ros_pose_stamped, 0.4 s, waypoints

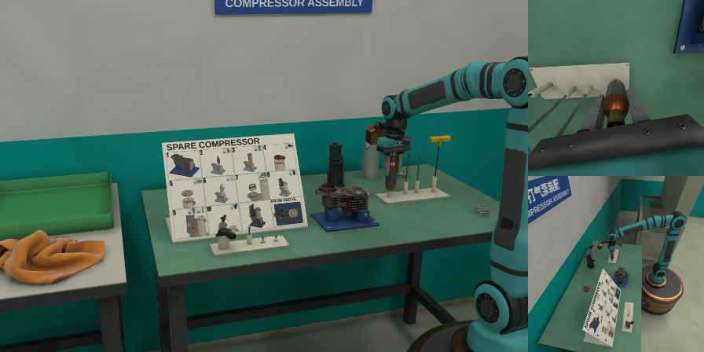R 616 -31 847, 0 0 -100, 0 100 0, 37. Camera -814 1163 1444, 85 -42 -32, -44 -90 0
pose: {position: {x: 0.6164, y: -0.0313, z: 0.8466}, orientation: {x: 0.000, y: 1.000, z: 0.001, w: 0.000}}
gripper: {position: 0.0372}

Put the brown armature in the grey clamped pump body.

pose: {position: {x: 0.6134, y: -0.0246, z: 0.8911}, orientation: {x: 0.000, y: 1.000, z: 0.001, w: 0.000}}
gripper: {position: 0.0272}
